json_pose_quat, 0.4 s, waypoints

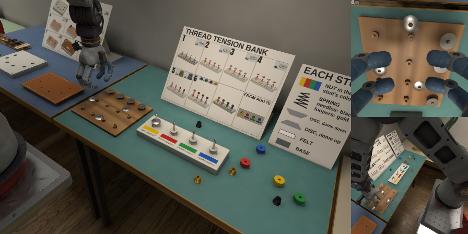R 635 217 97, -1 0 -100, 100 7 -1, 39, tips 18 -28 131, 18 27 131, -18 27 130, -18 -27 130. Base. Camera 120 -429 575, 68 40 -62, 55 -84 6
{"arm": {"position": [0.635, 0.217, 0.097], "rotation": [0.001, -0.682, -0.731, 0.003], "gripper": 0.039, "thumb": [0.018, -0.028, 0.131], "index": [0.018, 0.027, 0.131], "middle": [-0.018, 0.027, 0.130], "ring": [-0.018, -0.027, 0.130]}, "base": [0.000, 0.000, 0.000]}

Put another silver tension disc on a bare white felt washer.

{"arm": {"position": [0.634, 0.271, 0.056], "rotation": [0.001, -0.676, -0.737, 0.003], "index": [0.018, 0.028, 0.131], "middle": [-0.018, 0.027, 0.131], "ring": [-0.018, -0.028, 0.131]}, "base": [0.000, -0.001, 0.000]}
